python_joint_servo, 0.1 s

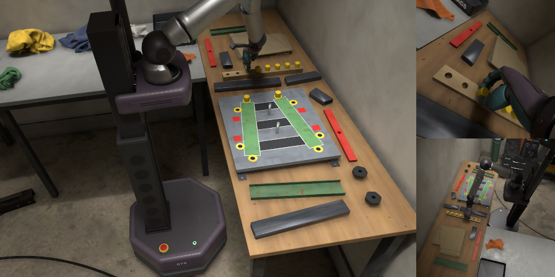R joints -13 64 23 91 -131 -17 67, 460 350 895, 0 0 -100, 4 100 0, 18, tips 15 31 124, 23 63 125, 7 64 125, -10 40 61, -21 40 55. Torso joints 827. Base. Camera 104 -1042 1804, 7 71 -70, 99 -15 -6
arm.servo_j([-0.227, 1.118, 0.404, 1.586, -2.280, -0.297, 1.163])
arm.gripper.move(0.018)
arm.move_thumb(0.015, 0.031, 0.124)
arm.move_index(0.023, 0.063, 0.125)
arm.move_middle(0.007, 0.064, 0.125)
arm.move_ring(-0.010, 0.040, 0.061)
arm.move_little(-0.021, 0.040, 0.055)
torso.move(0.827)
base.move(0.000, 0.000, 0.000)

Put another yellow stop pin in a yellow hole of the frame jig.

arm.servo_j([-0.222, 1.072, 0.395, 1.619, -2.274, -0.313, 1.170])
arm.gripper.move(0.003)
arm.move_thumb(0.016, 0.043, 0.121)
arm.move_index(0.023, 0.058, 0.124)
arm.move_middle(0.006, 0.058, 0.123)
arm.move_ring(-0.010, 0.041, 0.058)
arm.move_little(-0.021, 0.041, 0.053)
